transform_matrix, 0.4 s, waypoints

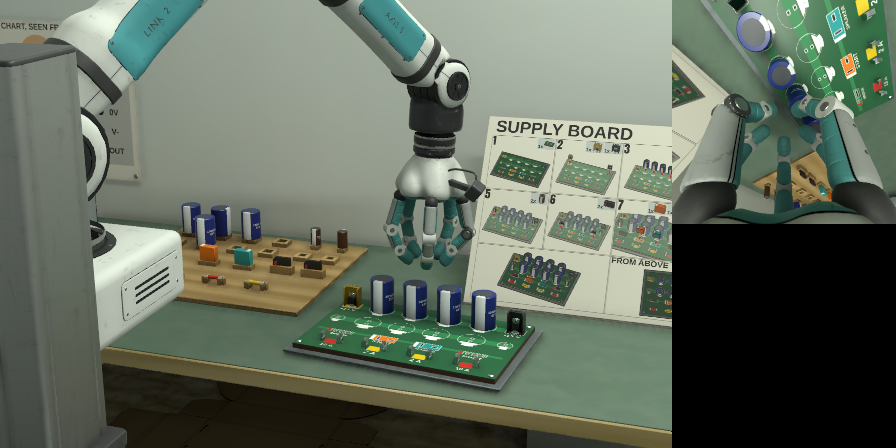R 567 -286 102, -4 4 -100, 3 100 4, 39, tips 0 -27 146, 26 -8 146, 16 23 146, -16 22 146, -26 -8 146. Base. Camera -863 -683 607, 89 34 -30, 35 -94 -1
matrix: -0.999 0.030 -0.044 0.567 0.028 0.999 0.041 -0.286 0.045 0.040 -0.998 0.102; gripper: 0.039; thumb: 0.000 -0.027 0.146; index: 0.026 -0.008 0.146; middle: 0.016 0.023 0.146; ring: -0.016 0.022 0.146; little: -0.026 -0.008 0.146
base: 0.000 0.000 0.000

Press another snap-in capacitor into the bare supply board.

matrix: -0.992 0.123 -0.032 0.623 0.122 0.992 0.026 -0.136 0.035 0.022 -0.999 0.101; gripper: 0.040; thumb: 0.000 -0.028 0.146; index: 0.026 -0.008 0.147
